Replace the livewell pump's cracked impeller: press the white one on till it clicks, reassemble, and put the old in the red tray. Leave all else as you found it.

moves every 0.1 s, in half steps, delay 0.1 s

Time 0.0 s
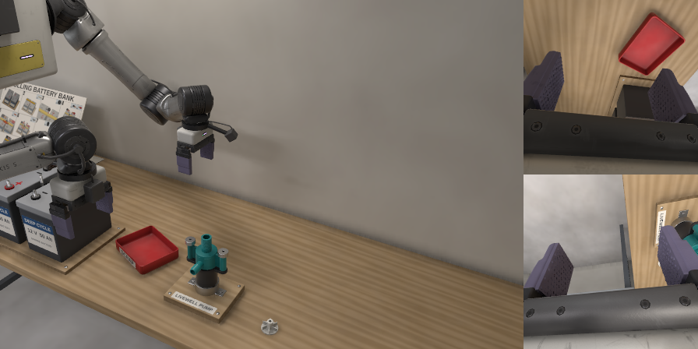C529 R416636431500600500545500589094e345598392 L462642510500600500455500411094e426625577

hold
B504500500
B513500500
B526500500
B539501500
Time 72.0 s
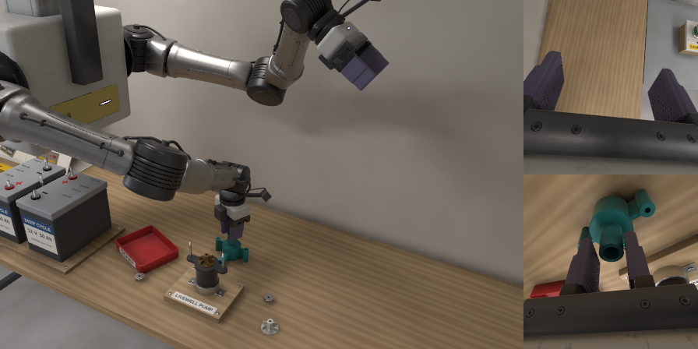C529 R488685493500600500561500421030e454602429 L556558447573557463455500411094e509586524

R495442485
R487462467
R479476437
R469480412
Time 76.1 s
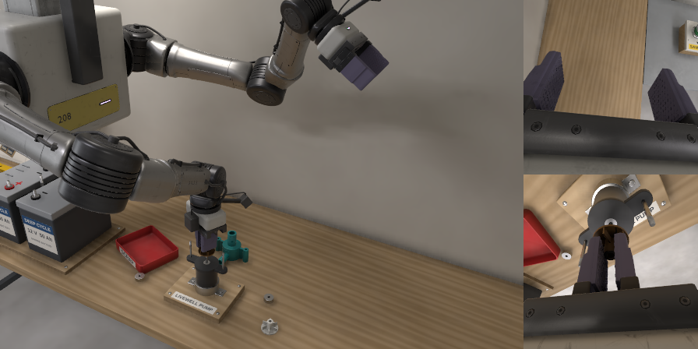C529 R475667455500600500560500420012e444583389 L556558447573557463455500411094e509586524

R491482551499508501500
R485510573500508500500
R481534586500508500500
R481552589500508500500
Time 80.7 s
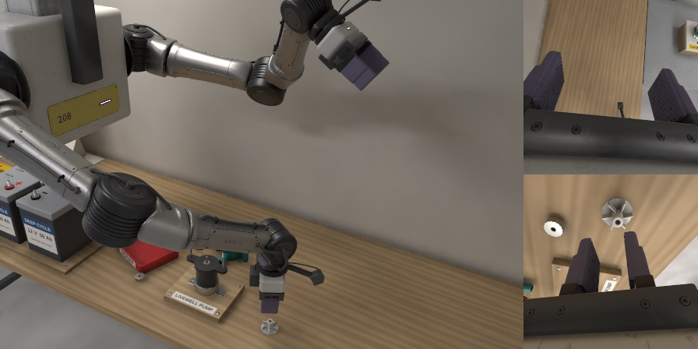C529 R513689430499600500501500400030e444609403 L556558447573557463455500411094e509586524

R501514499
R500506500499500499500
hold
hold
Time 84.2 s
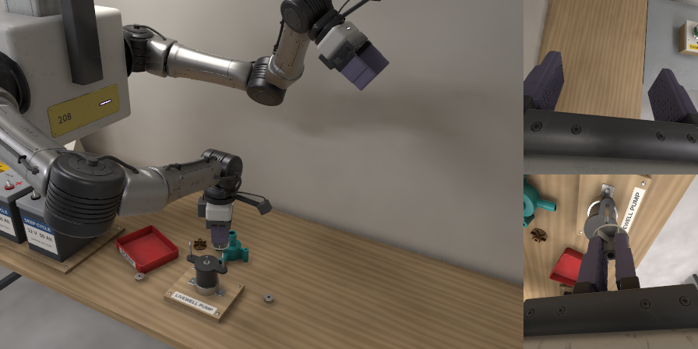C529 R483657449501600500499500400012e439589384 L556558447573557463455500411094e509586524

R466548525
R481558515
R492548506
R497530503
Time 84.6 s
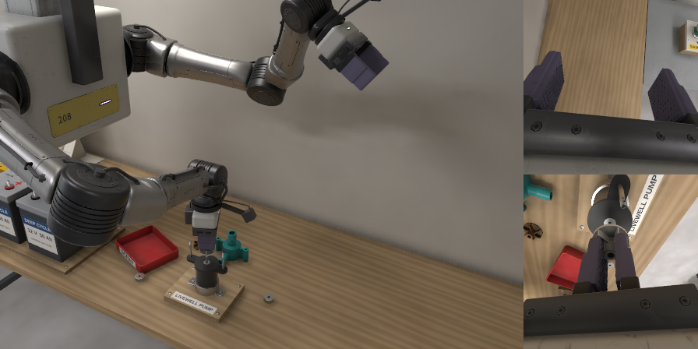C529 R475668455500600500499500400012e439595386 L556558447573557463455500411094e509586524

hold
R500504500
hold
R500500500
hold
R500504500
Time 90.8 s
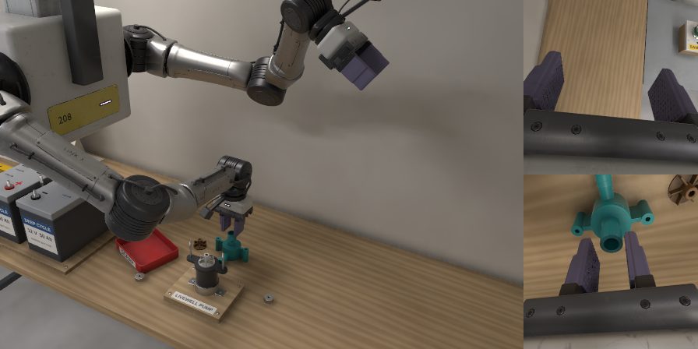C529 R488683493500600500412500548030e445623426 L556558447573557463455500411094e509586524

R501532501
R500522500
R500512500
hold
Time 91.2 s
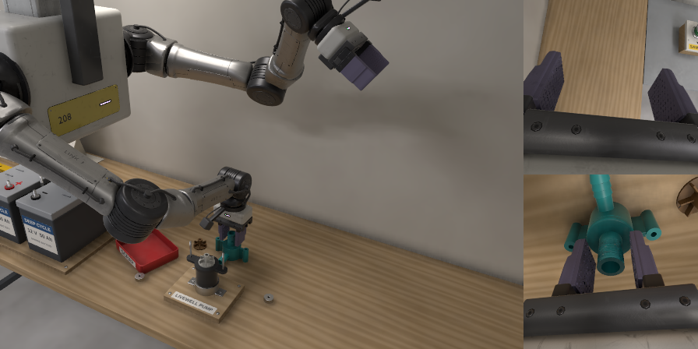C529 R488691493500600500412500548040e443626428 L556558447573557463455500411094e509586524

hold
hold
R499500499500500500460
hold
hold
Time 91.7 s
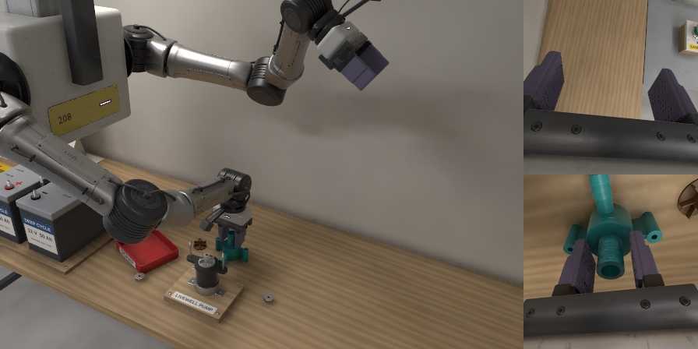C529 R488692493500600500412500548040e443626428 L556558447573557463455500411094e509586524

hold
hold
hold
R500486500
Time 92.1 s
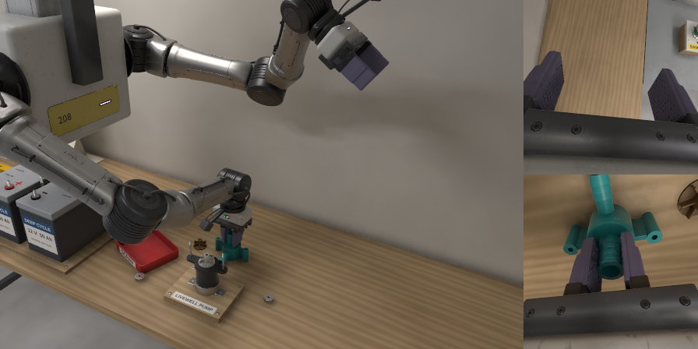C529 R488692493500600500412500548024e443626428 L556558447573557463455500411094e509586524

R500462500e511480485
R500438497e516468477
R500416492500498500500
R497406486
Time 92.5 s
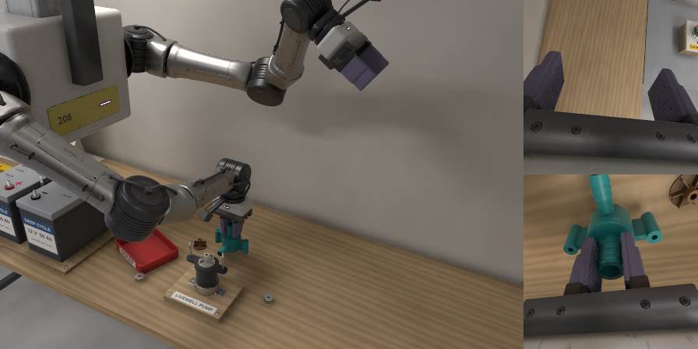C529 R488685493500600500412500548024e445623425 L556558447573557463455500411094e509586524

R492406476500498500500
R487412464
R482418448
R479432434499498501500
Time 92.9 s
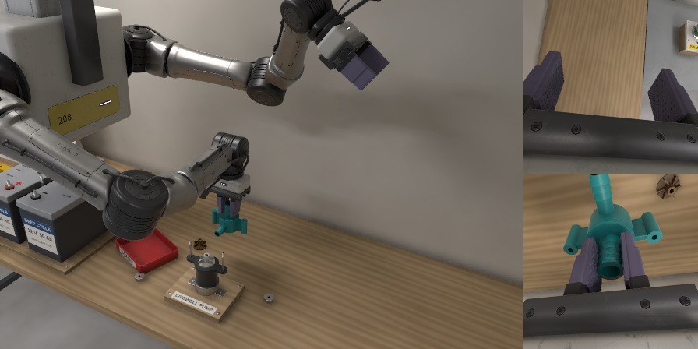C529 R486662486501600500412501547024e447614416 L556558447573557463455500411094e509586524

R473448423
R470466415501498501500e468478416
R469484409e460482414
R473500418500498500500
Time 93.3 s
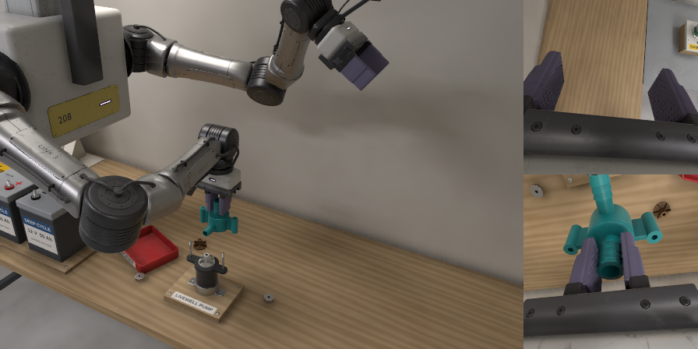C529 R480652469500600500411500545024e442608399 L556558447573557463455500411094e509586524

R476510434
R483512454499498501500
R490514472
R495510487
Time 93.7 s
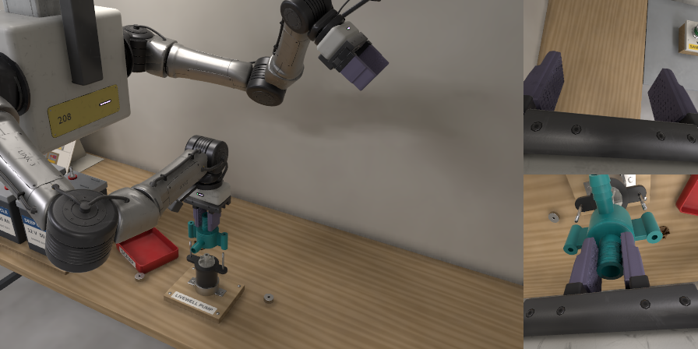C529 R475654456500600500410500544024e434608386 L556558447573557463455500411094e509586524

hold
hold
hold
R503506500
R501510501
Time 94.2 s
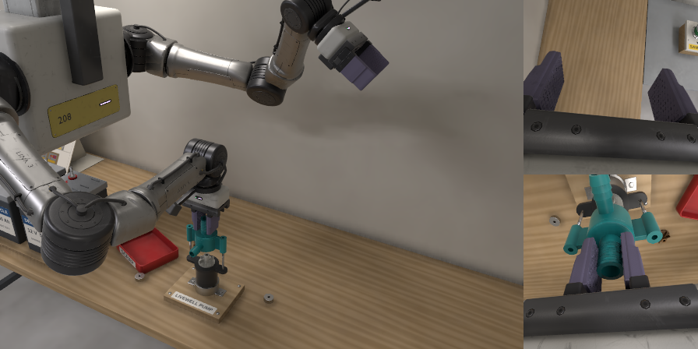C529 R475655455500600500410500544024e433608385 L556558447573557463455500411094e509586524

R500512500
R500510500
R500506500
hold
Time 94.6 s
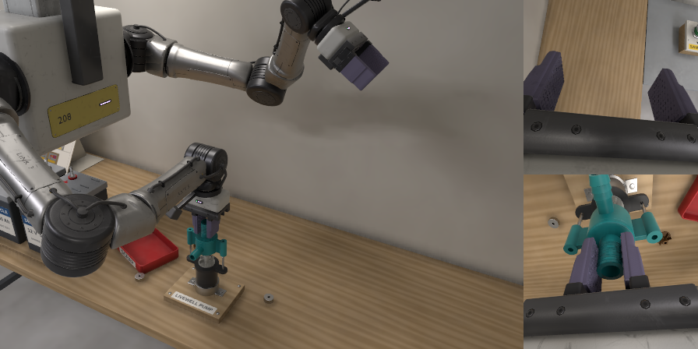C529 R475657455500600500410500544024e433609385 L556558447573557463455500411094e509586524

hold
R500518500
R500536500
R500542500
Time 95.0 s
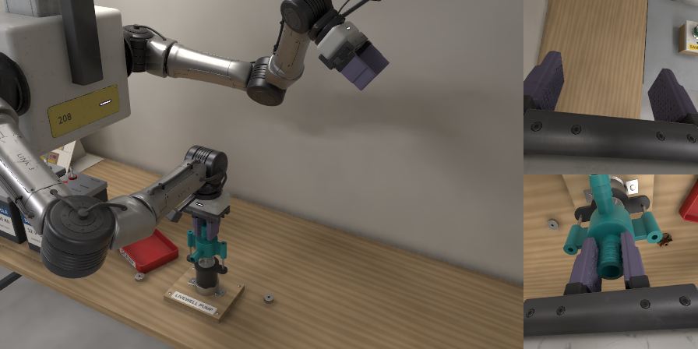C529 R475660455500600500410500544024e432610385 L556558447573557463455500411094e509586524

R500538500
R500528500
R500520500
R500510500
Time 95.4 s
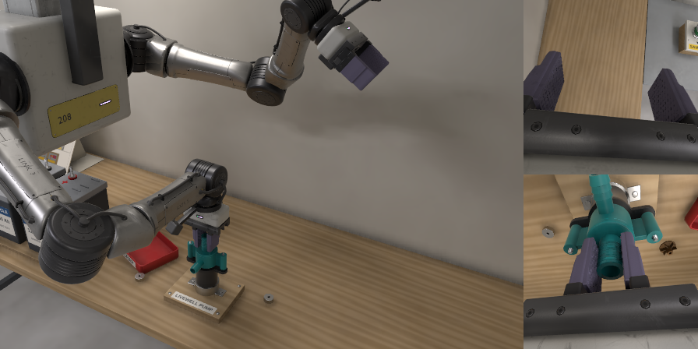C529 R475667455500600500410500544024e431614386 L556558447573557463455500411094e509586524

hold
hold
R500500500
hold
hold
hold
R500500500500500500514
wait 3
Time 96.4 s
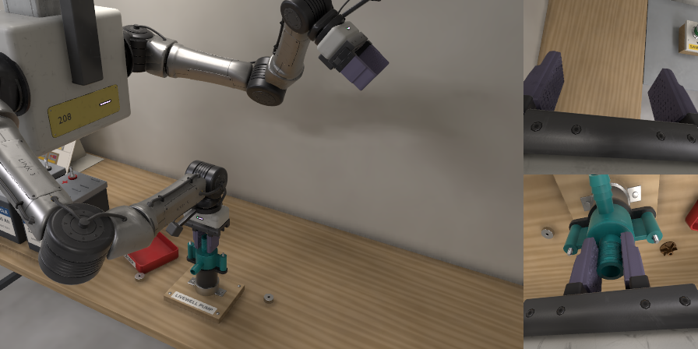C529 R475668455500600500410500544024e431615387 L556558447573557463455500411094e509586524

hold
hold
R500490500
R500468500
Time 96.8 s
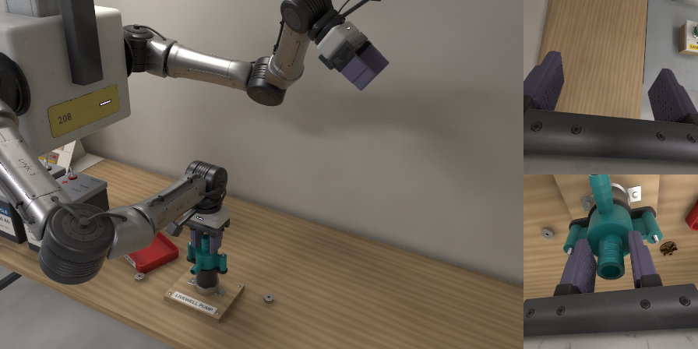C529 R475668455500600500410500544038e431615387 L556558447573557463455500411094e509586524

R504446498
R511436497500496500500
R525444496500490500500
R544472494500486500500
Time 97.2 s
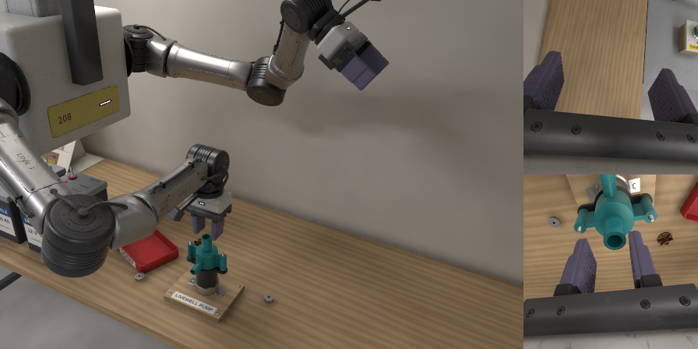C529 R477656454500600500409500542038e433610385 L556558447573557463455500411094e509586524

R561504493500484500500
R573534491500484500500
R580554490500484500500
R577568490500482500500
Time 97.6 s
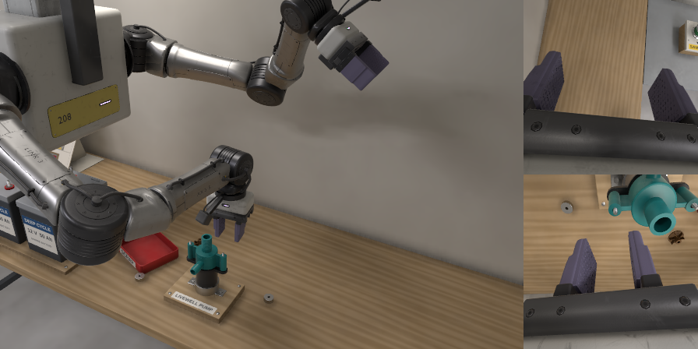C529 R491659453500600500405500531038e437607390 L556558447573557463455500411094e509586524

R572574490501482499500
R566580490500484497500
R562584492499484499500
R555588493500484500500
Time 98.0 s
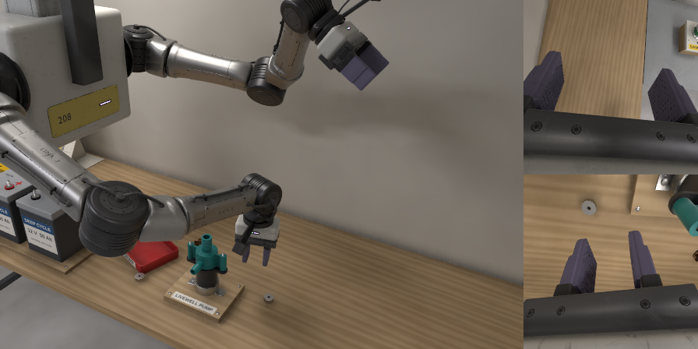C529 R506675450500600500402500518038e442612401 L556558447573557463455500411094e509586524

R542584495500488497500
R522574496500494497500
R507558498
R500538500
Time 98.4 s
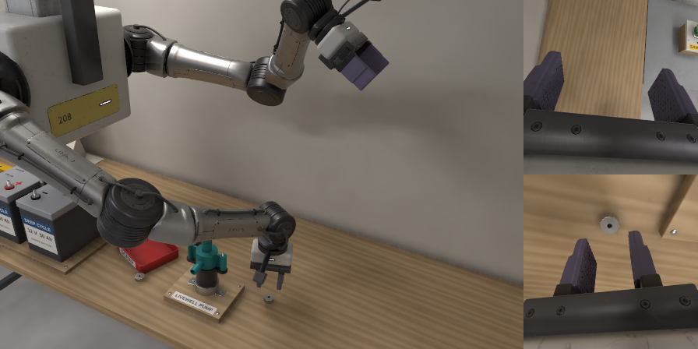C529 R514692449500600501401500511038e444618415 L556558447573557463455500411094e509586524

R500522500
hold
R500502500
hold
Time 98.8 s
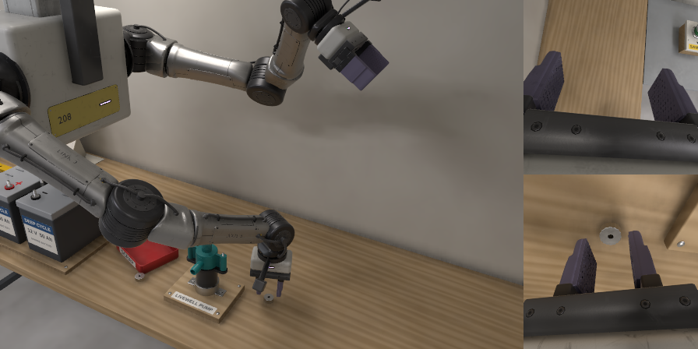C529 R514696450500600500401500511038e444621418 L556558447573557463455500411094e509586524

hold
R500520500500500500503
R501538499
R500536503
R500524503
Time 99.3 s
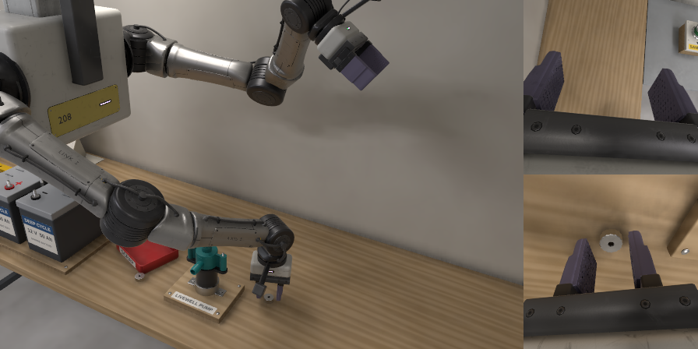C529 R514699449500600500401500511038e444622421 L556558447573557463455500411094e509586524

R501512499
hold
hold
hold
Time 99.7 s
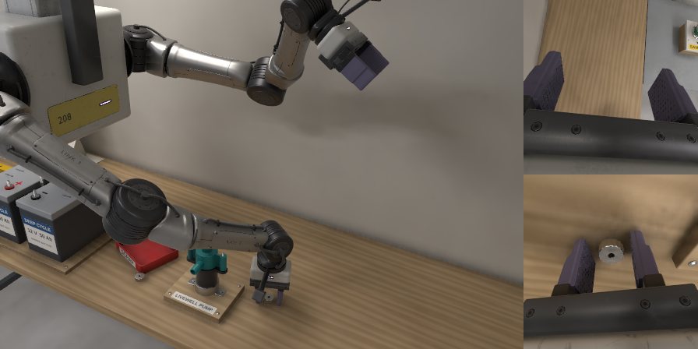C529 R514703449500600500401500511041e444624424 L556558447573557463455500411094e509586524

hold
R500500500500500500460
hold
hold
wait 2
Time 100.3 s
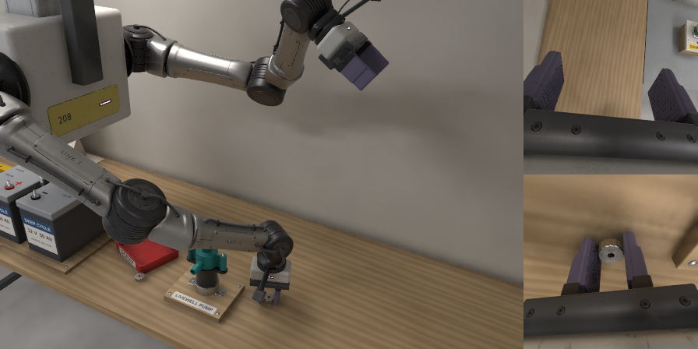C529 R514703449500600500401500511024e444624424 L556558447573557463455500411094e509586524

hold
R500490500500492500500e504488490
R500470500500482500500
R497446497500460500500
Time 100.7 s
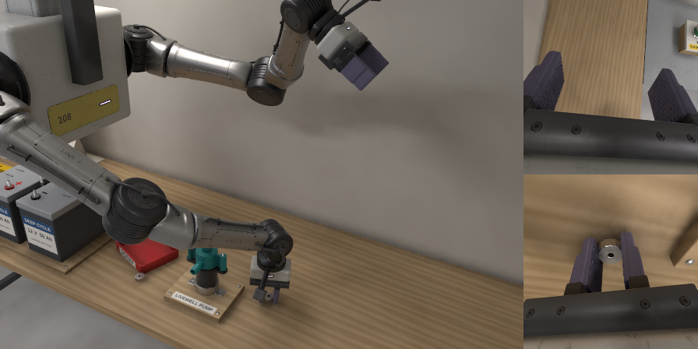C529 R514702450500600500400500507023e444623423 L556558447573557463455500411094e509586524

R491430498500430500500
R484422499500408500500
R477422501499402501500
R469424501499402501500e499452442
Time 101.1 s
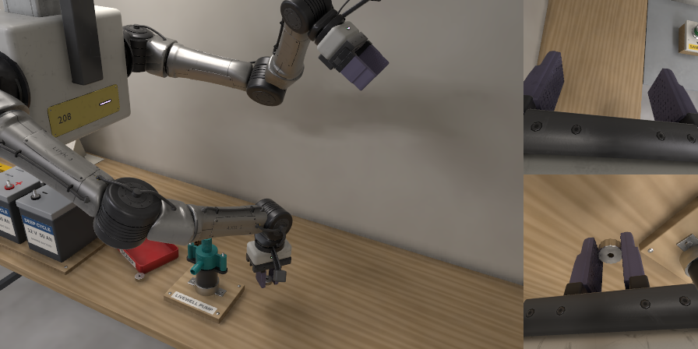C529 R511686449501600500412501452023e444616411 L556558447573557463455500411094e509586524

R462428500501402501500e498448441
R452432499501402501500e492450441
R443438500500400500500
R436450501500400500500
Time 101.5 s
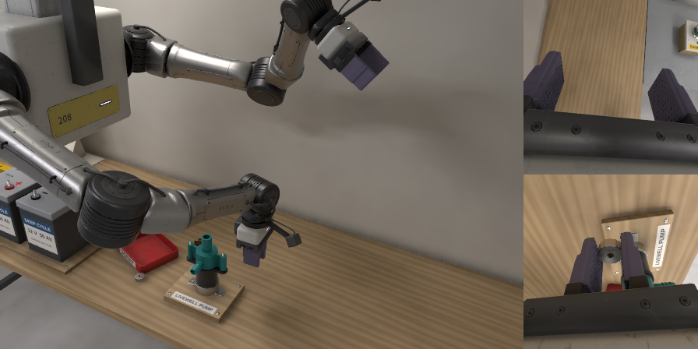C529 R504672449500600500459500409023e443605398 L556558447573557463455500411094e509586524

R434462501500402503500
R438476500500404503500
R450492501500408500500
R468506503500428500500
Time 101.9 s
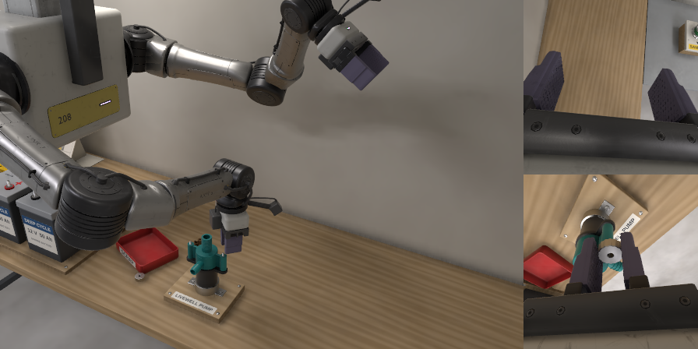C529 R488663450500600500541500409023e440598388 L556558447573557463455500411094e509586524

R486514501500460500500e500494497
R497512500500484500500
hold
hold
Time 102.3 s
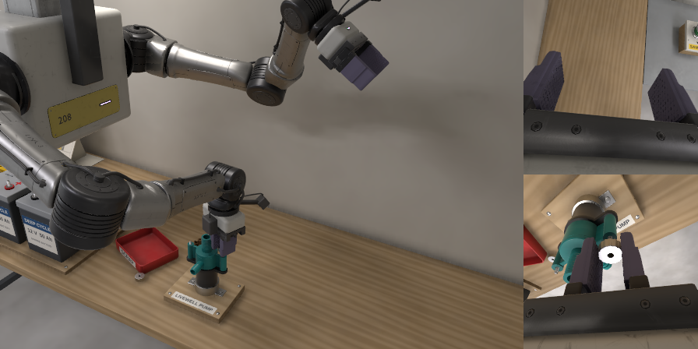C529 R485665450500600500564500423023e439597386 L556558447573557463455500411094e509586524

hold
R500504500
R500506500
R499508501
R500510500500508500500
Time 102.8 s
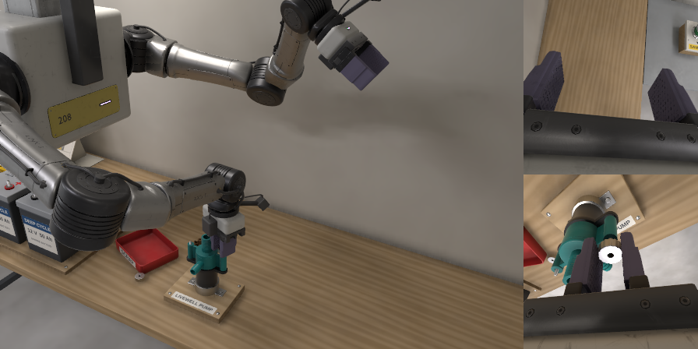C529 R485666450500600500564500423023e439597386 L556558447573557463455500411094e509586524

R500508500500546500500
R500506500500586500500
R500506500500606500500
R501504499500610500500
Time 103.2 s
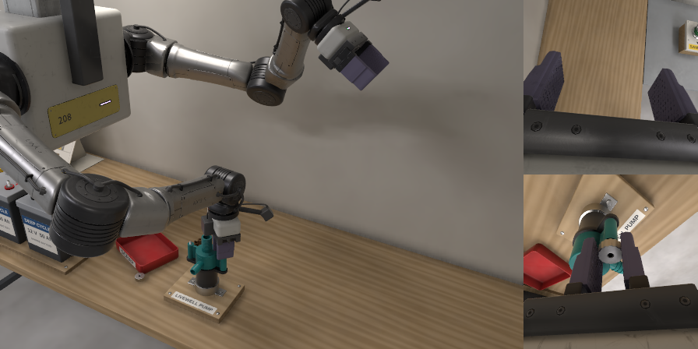C529 R485668450500600500525500403023e438601387 L556558447573557463455500411094e509586524

R501502499500610500500
R501502499500608500500
R501502499500610500500e492518500
R501502499500610500500
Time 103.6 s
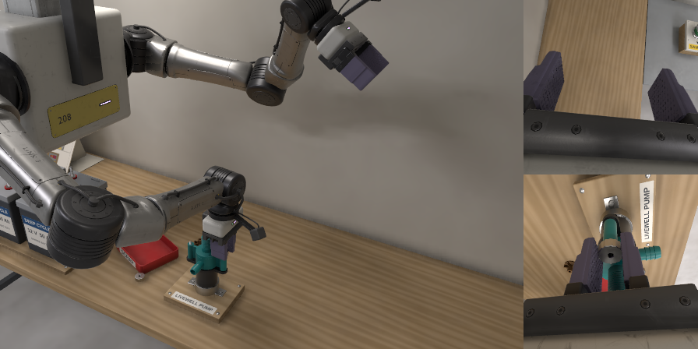C529 R485668450500600500445500416023e436606387 L556558447573557463455500411094e509586524

R501502499500610500500
R501502499500610500500
R501502499500610500500
R501502499500610500500
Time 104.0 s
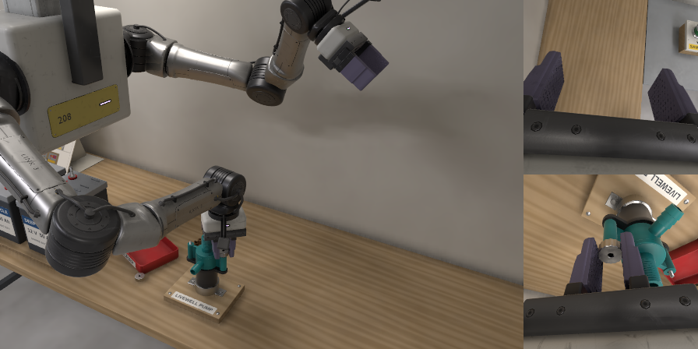C529 R485668450500600500403500475023e433611387 L556558447573557463455500411094e509586524

R501502499500610500500
R501502499500610500500
R500502497500610500500
R500502497500610500500e486528509
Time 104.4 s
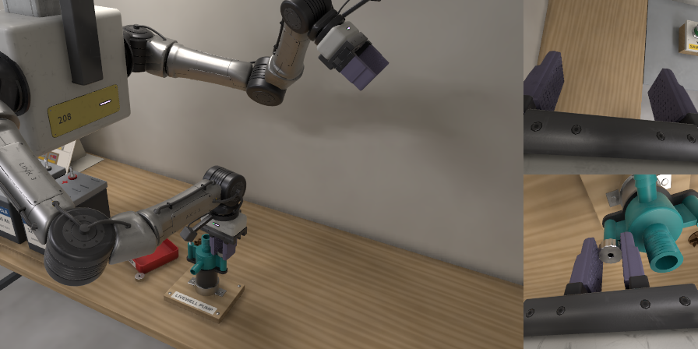C529 R485668450500600500423500563023e431618389 L556558447573557463455500411094e509586524

R499502499500610500500
R499502499500610500500
R499502499500610500500
R499502499500610500500
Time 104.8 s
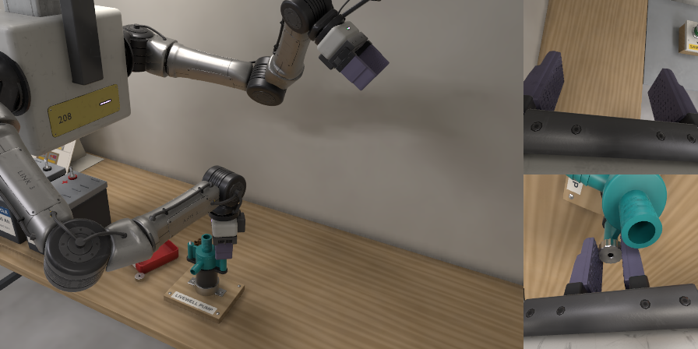C529 R485668450500600500495500600023e427625392 L556558447573557463455500411094e509586524

R500502500500610500500e487532520
R500502500500610500500
R500502500500610500500
R500502500500610500500e487532523
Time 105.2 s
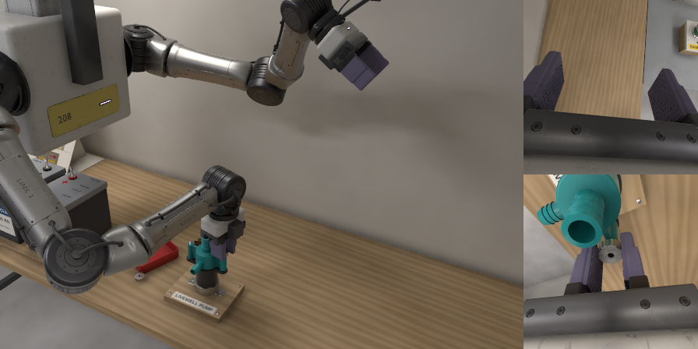C529 R485668450500600500571500571023e424633396 L556558447573557463455500411094e509586524

R500502500500610500500e493516513
R500502500500610500500e499502501
R500502500500610500500e496508507
R500500500500602500500
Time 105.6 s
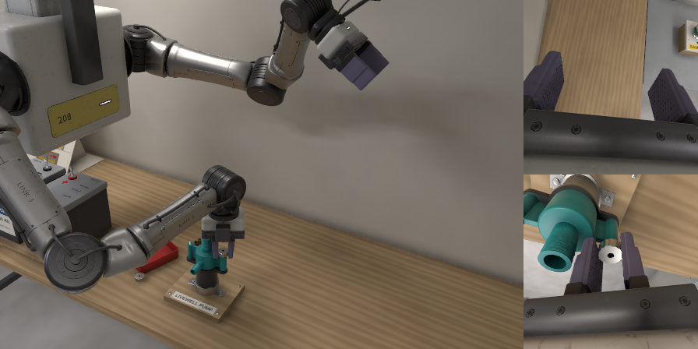C529 R485668450500600500600500495023e422637399 L556558447573557463455500411094e509586524

R500500500500562500500
R500500500500522500500
hold
hold
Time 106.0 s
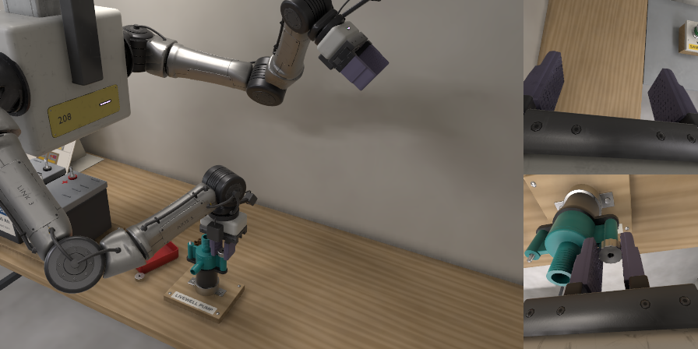C529 R485668450500600500590500457023e421640403 L556558447573557463455500411094e509586524

R500502500500500500510
R500502500500500500505
hold
hold
R500500500500494500500
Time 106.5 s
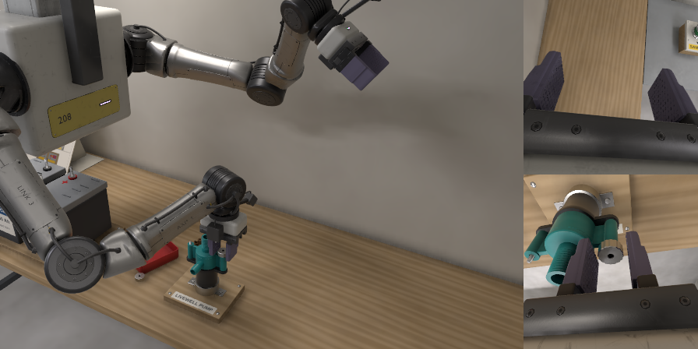C529 R485669450500600500590500457033e421640403 L556558447573557463455500411094e509586524

R500500500500472500500
R501500499500446500500
R501500499500420500500e514470473
R500500500500400500500
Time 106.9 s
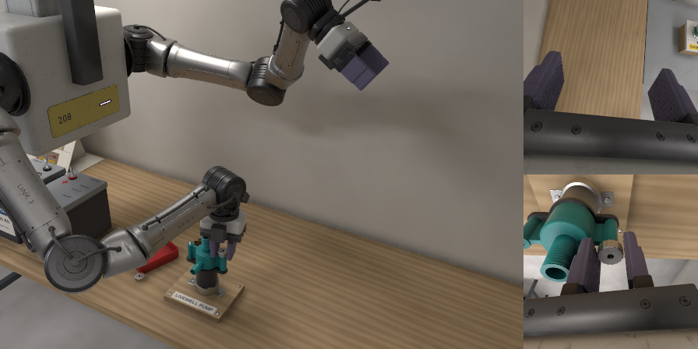C529 R485669450500600500597500477028e422638401 L556558447573557463455500411094e509586524

R500498500501392501500
R500498500501390501500
R501500501501390499500e517460475
R500500500500390500500
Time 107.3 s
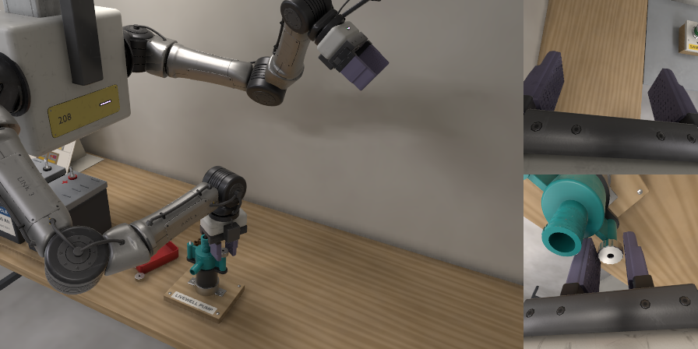C529 R485669450500600500578500562028e425631395 L556558447573557463455500411094e509586524

R499500499500392500500
R500500500501392501500
R500500500500390500500
R501498501500390500500
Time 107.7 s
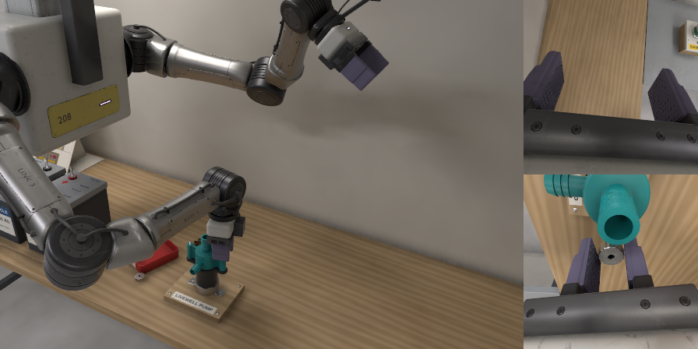C529 R485669450500600500517500599028e428623391 L556558447573557463455500411094e509586524

R500500500500390500500e515466489
R500500500500390500500
R500500500500392500500
R500500500500392500500
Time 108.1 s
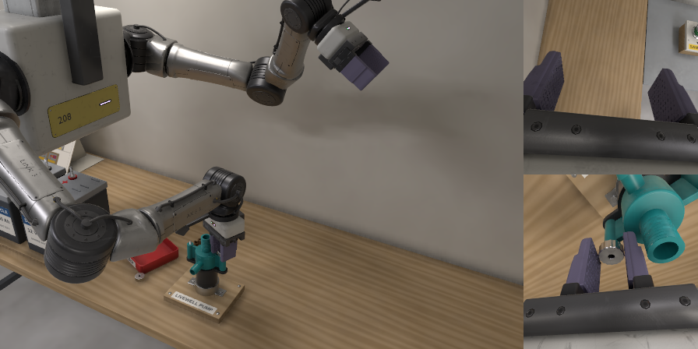C529 R485669450500600500430500572028e432616388 L556558447573557463455500411094e509586524

R500500500500390500500
R500500500500390500500e514466494
R500498500500390500500
R500498500500390500500
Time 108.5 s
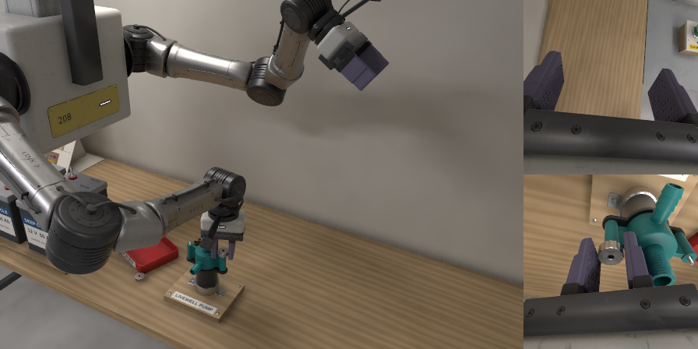C529 R485669450500600500400500497028e434610387 L556558447573557463455500411094e509586524

R500500500500390500500
R500500500500390500500
R500500500500390500500
R500500500500390500500
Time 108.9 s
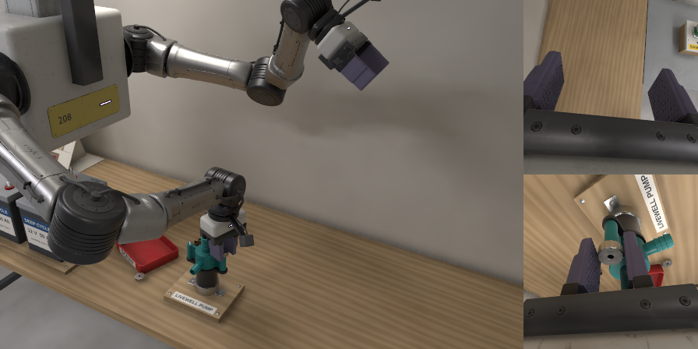C529 R485669450500600500435500424028e436604387 L556558447573557463455500411094e509586524

R500500500500390500500e510472501
R500500500500394500500
R501500501500410500500
R500500500500432500500
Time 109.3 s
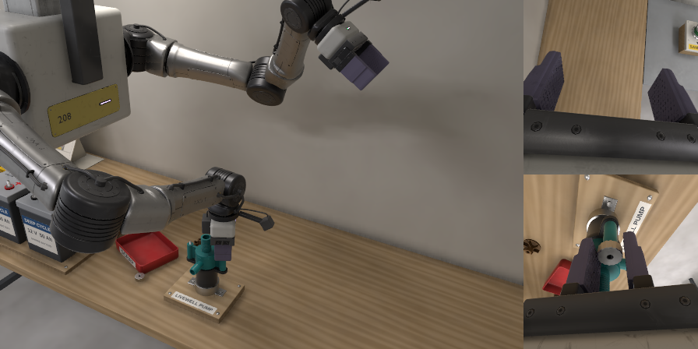C529 R485669450500600500502500400028e438599387 L556558447573557463455500411094e509586524

R500500500500462500500
hold
hold
R500498500500500500472
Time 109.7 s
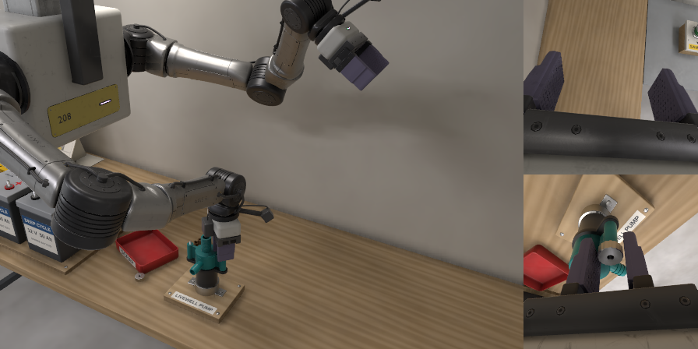C529 R485669450500600500534500406028e439597387 L556558447573557463455500411094e509586524

hold
hold
hold
R500500500500506500500
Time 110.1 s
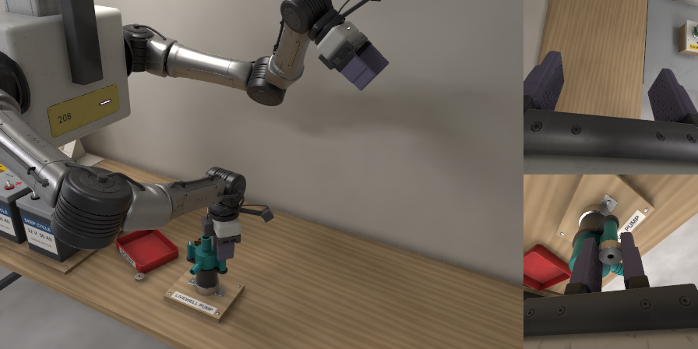C529 R485669450500600500534500406023e439597387 L556558447573557463455500411094e509586524

R500500500500528500500
R500500500500554500500
R500500500500580500500
R500500500500600500500e493514496
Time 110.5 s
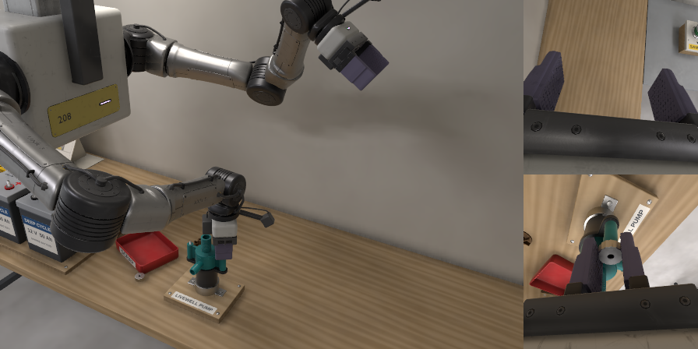C529 R485669450500600500506500400023e439599387 L556558447573557463455500411094e509586524

R500500500500608500500
R500500500500610500500
R500500500500610500500
R500500500500610500500
